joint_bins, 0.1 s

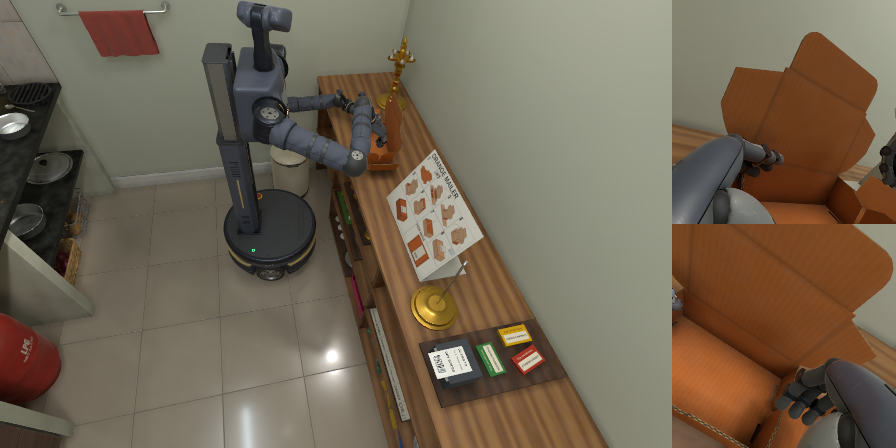R joints 79 27 -84 110 55 -85 81, 498 -16 128, -17 8 -98, 99 6 -16, 45, tips 15 17 124, 21 77 125, 4 77 125, -12 77 121, -27 80 109. L joints -4 20 5 101 99 -47 -13, 506 166 71, 17 -94 -31, -94 -6 -33, 90, tips 19 -1 126, 21 -105 124, 4 -107 124, -13 -108 121, -28 -106 101. Torso joints 626. Base. Camera 189 -1263 1186, 9 59 -80, 100 -6 7

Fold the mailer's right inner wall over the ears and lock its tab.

125 145 129 137 121 139 125 118 128 128 128 128 128 128 128 128 128 128 128 128 128 128 128 128 128 128 128 128 128 128 198 128 128 128 128 128 128 128 128 128 128 128 128 128 128 128 128 128 128 128
